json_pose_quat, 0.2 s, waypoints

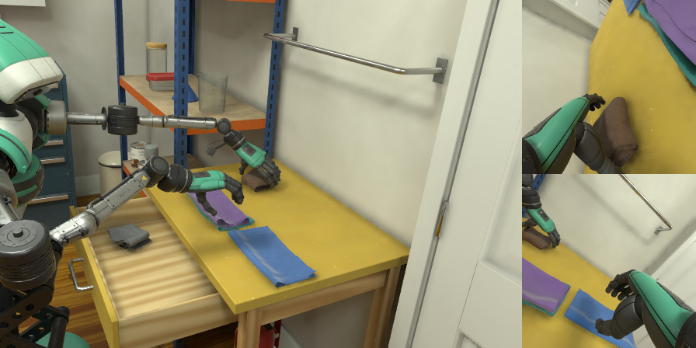R 608 -200 984, 48 11 -87, 85 18 50, 51, tips 15 14 125, 21 79 125, 4 79 125, -13 80 122, -27 82 109. L 804 178 883, 35 25 -90, -60 80 -1, 96, tips 15 25 116, 21 -119 116, 4 -119 117, -12 -120 114, -28 -115 94. Base. Camera 385 -1254 1515, 27 89 -38, 96 -26 7
{"right": {"position": [0.608, -0.200, 0.984], "rotation": [0.159, 0.607, 0.752, 0.201], "gripper": 0.051, "thumb": [0.015, 0.014, 0.125], "index": [0.021, 0.079, 0.125], "middle": [0.004, 0.079, 0.125], "ring": [-0.013, 0.080, 0.122], "little": [-0.027, 0.082, 0.109]}, "left": {"position": [0.804, 0.178, 0.883], "rotation": [0.210, -0.308, 0.925, 0.067], "gripper": 0.096, "thumb": [0.015, 0.025, 0.116], "index": [0.021, -0.119, 0.116], "middle": [0.004, -0.119, 0.117], "ring": [-0.012, -0.120, 0.114], "little": [-0.028, -0.115, 0.094]}, "base": [0.000, 0.000, 0.000]}

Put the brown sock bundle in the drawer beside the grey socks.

{"right": {"thumb": [0.015, 0.013, 0.125], "index": [0.021, 0.080, 0.125]}, "left": {"position": [0.804, 0.179, 0.874], "rotation": [0.210, -0.310, 0.925, 0.061], "thumb": [0.015, 0.023, 0.118], "index": [0.021, -0.118, 0.117], "middle": [0.004, -0.118, 0.117], "ring": [-0.012, -0.117, 0.115], "little": [-0.028, -0.114, 0.095]}}
